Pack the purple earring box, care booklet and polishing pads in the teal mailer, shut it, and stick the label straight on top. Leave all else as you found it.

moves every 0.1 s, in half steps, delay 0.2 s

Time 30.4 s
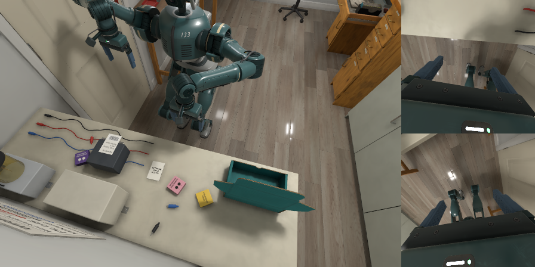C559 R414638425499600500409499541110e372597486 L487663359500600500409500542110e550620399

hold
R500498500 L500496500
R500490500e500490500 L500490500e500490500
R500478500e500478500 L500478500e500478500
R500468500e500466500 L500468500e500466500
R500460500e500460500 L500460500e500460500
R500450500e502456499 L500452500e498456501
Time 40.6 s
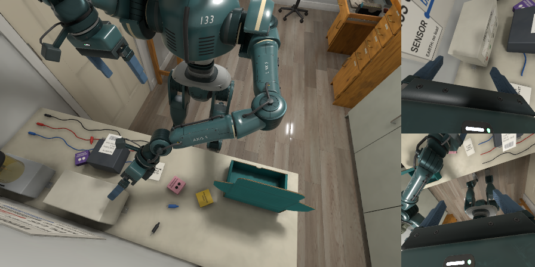C559 R454587345527596505412522541110e390547397 L437651292433565464513558580110e546601328

R560454469543558420500e463556501
R543440456554564415500e462560505 L500502500
R518430436563570412500
R487428414575572410500
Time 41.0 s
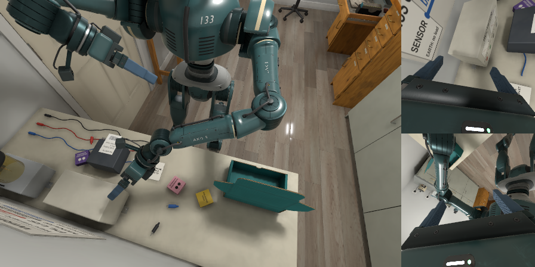C559 R468581341573568506452544576110e384557396 L437651292433565464513558580110e546601328

R450436396585574407500
R412456381594574403500
R374486373600574401500
R345524376602570402500
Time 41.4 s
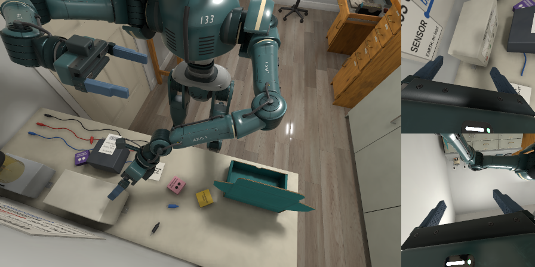C559 R467567324597513481518504598110e376570399 L437651292433565464513558580110e546601328

R327566390604568402500
R314608410604568402500
R316642439600566403500
R328666471595562406500
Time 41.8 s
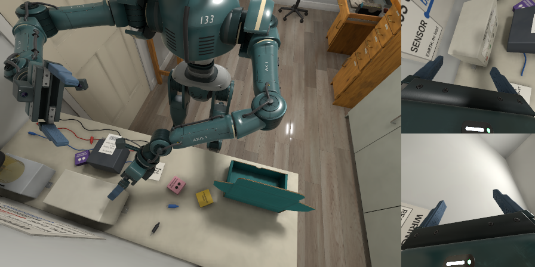C559 R437570298571484431532420551110e370584406 L437651292433565464513558580110e546601328

R347682505590560410500e487538546
R370684533586558418500e489534545
R396676557578554426500
R419660571570550435500
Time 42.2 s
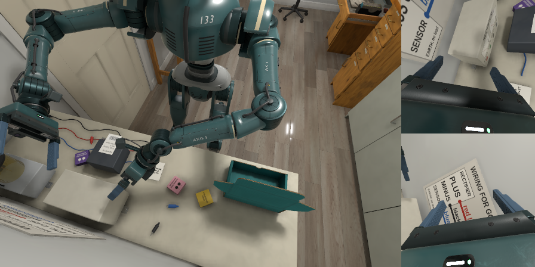C559 R401603290528511405474405481110e366593416 L437651292433565464513558580110e546601328

R442638576562544442500
R461616577554538450500
R475594570545532461500
R486570558535524471500
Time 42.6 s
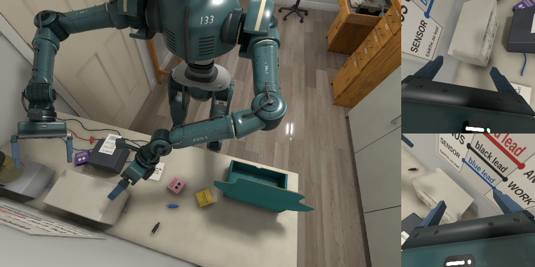C559 R383637304510551415424449460110e365597424 L437651292433565464513558580110e546601328

R491548545525516480500
R496528528515510487500
hold
R501502502
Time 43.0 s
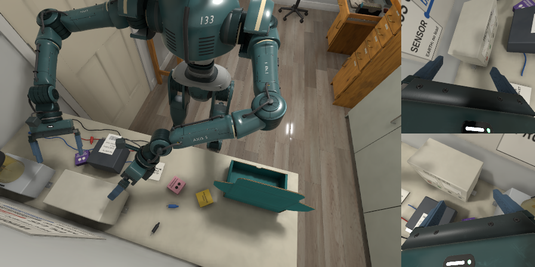C559 R379653316510570429408479467110e364598428 L437651292433565464513558580110e546601328

hold
hold
R492518515517500501464 L507508508510482497464
R483542534534502502500 L516518518520464496500
R475566549551504501500 L521526527527452494500
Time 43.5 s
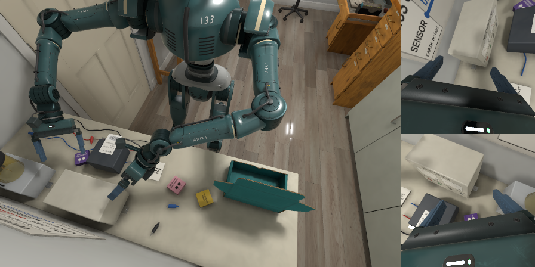C559 R379655318510572431407482468110e364598429 L437651292433565464513558580110e546601328

R473578556561504500500 L526530532533444492500e480510504
R482572543559502501500 L527532536535442491500e474506504
R492560528546502501500 L528532537535440491500
R498538513528502502500 L529532539535440491500
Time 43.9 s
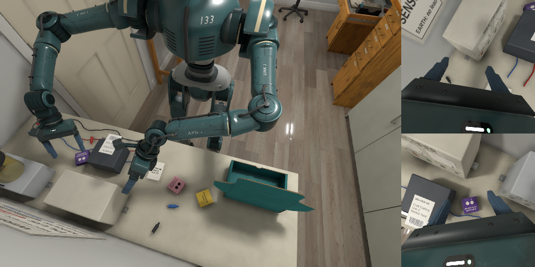C559 R374667327508591458406493466081e365599423 L441656297449575458487542590082e543604329

R499518504513500502500 L527530540535440491500
R500506500504500501500 L527530540535440491500
L527532540535440491500
R500500500 L524532539536442493500e478516509
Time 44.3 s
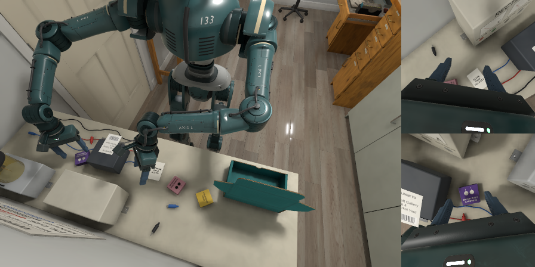C559 R373676331507598480406500465074e367601414 L447662305471588461450521584074e538607330

L522532537536442493500
L518536530535440491500
L514540525535442491500
L509536516529452493500
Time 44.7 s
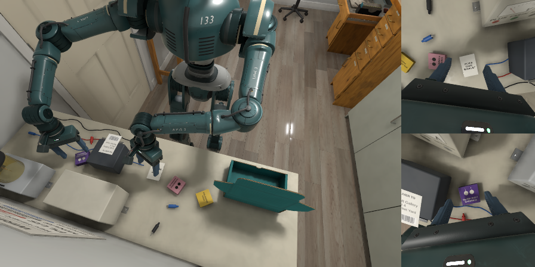C559 R373676331507598481406500466074e368601414 L452669314490597478419505558074e533611332

L503528510522464496500
L501518502511478497500
L500510500506490498500
L500502500
